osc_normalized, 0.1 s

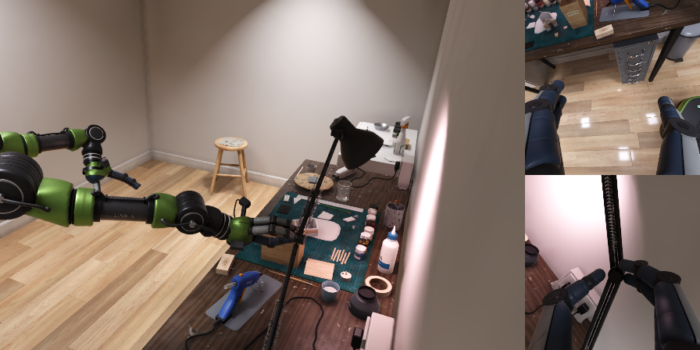R 862 -347 1107, 89 -46 0, -25 -48 84, 22, tips 0 -19 143, 12 18 145, -12 22 146. L 530 279 946, 55 -44 -71, -78 -57 -25, 126, tips 0 75 145, 12 -74 147, -12 -74 147. Camera 476 -1020 1601, 38 83 -41, 92 -39 6

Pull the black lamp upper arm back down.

[-0.012, 0.004, 0.003, 0.000, 0.000, 0.000, 0.57, 0.000, -0.029, 0.001, 0.000, 0.034, 0.001, 0.000, 0.023, 0.001, 0.000, 0.000, 0.000, 0.000, 0.000, 0.000, -1.00, 0.000, 0.000, 0.000, 0.000, 0.000, 0.000, 0.000, 0.000, 0.000]
